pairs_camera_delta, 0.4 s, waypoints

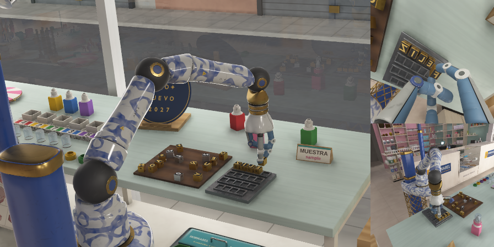R 231 101 1913, 8 92 39, 86 14 -50, 28, tips 0 28 103, 17 7 148, -17 8 148. Base. Camera 938, -9 -92 -39

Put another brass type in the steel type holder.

position x=+7 y=+4 z=-6 rotation rx=+0.5 ry=+4.0 rz=+1.3 grip=-15 thumb thumb_x=+0 thumb_y=+0 thumb_z=-1 index index_x=-17 index_y=-2 index_z=-7 middle middle_x=+17 middle_y=-2 middle_z=-8 | base forward=+0 left=+0 turn_left=+0.0
